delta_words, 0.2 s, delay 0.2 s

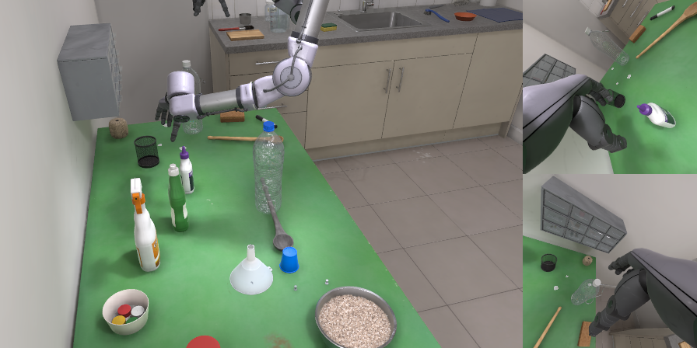R -182 381 1651, 0 100 0, -98 0 20, 96, tips 15 -12 123, 26 105 124, 5 106 125, -16 106 122, -40 102 103. L -282 640 1226, -29 96 -1, 18 4 -98, 72, tips 15 -3 124, 24 -90 126, 5 -91 125, -15 -91 122, -37 -89 109. Base. Camera 891, 0 55 84, 100 0 0

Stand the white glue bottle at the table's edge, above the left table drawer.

R right 0 L right 3 down 32 near 1 tipaway 12 ccw 29 tipright 15 open 1t500500500i500500500r500500500l499498500 B500500500
